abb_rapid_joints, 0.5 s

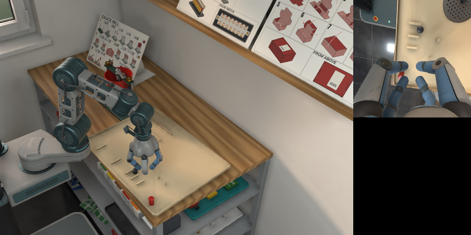R joints 32 24 1 120 -1 60 -21, 375 -334 133, 0 1 -100, 83 -56 0, 31, tips 0 -25 158, 25 0 157, 0 25 157, -25 0 157. Torso joints 594. Base. Camera -183 -1283 1263, 47 62 -63, 80 -60 1
MoveAbsJ [31.6,24.0,0.6,119.6,-1.1,60.3,-20.7], vmax, fine, tool0;
g_MoveTo 31.2;
Set_thumb [0.0,-25.1,157.9];
Set_index [25.2,0.0,157.2];
Set_middle [0.0,25.1,157.4];
Set_ring [-25.3,0.0,157.3];
Set_torso [593.6];
Set_base [0.0,0.0,0.0];

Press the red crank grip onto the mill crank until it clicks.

MoveAbsJ [38.1,25.8,13.6,112.4,-0.5,54.2,-18.4], vmax, fine, tool0;
g_MoveTo 31.5;
Set_thumb [0.0,-25.9,157.5];
Set_index [25.5,0.0,157.3];
Set_middle [0.0,25.4,157.5];
Set_ring [-25.4,0.0,157.3];
